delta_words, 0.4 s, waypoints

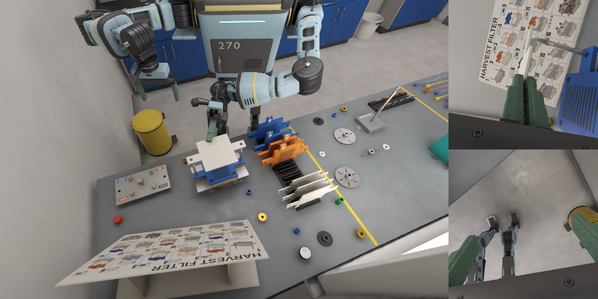R -249 487 580, 0 100 0, -100 0 5, 110. L -69 541 422, -18 11 -98, -5 99 12, 3. Base. Camera 726, -3 82 57, 100 4 0

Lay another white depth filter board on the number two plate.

R right 0 L right 1 down 41 tipright 1 close 3 B500500500
